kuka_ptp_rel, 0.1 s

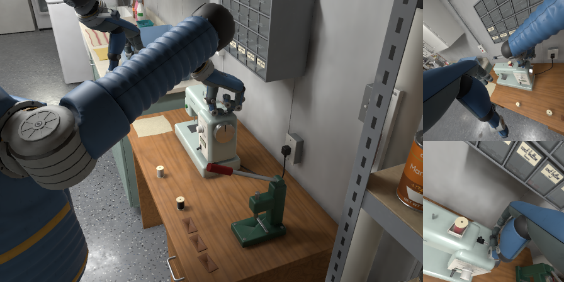R joints 110 20 45 77 -103 -68 111, 860 -306 274, 3 -3 -100, 64 -76 4, 3, tips 29 53 176, 33 93 178, 11 71 105, -18 68 93. L joints 145 7 55 109 98 54 -86, 599 -50 511, 0 0 -100, -100 0 0, 154, tips 26 17 196, 37 -167 198, 7 -168 200, -22 -169 194. Torso joints 425. Camera -378 -771 991, 77 33 -54, 39 -92 0

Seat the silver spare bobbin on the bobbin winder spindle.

R: GRIP(1.9)
R: SET_thumb({thumb_x -0.4, thumb_y -3.4, thumb_z 0.6})
R: SET_index({index_x -0.4, index_y 1.5, index_z 0.9})
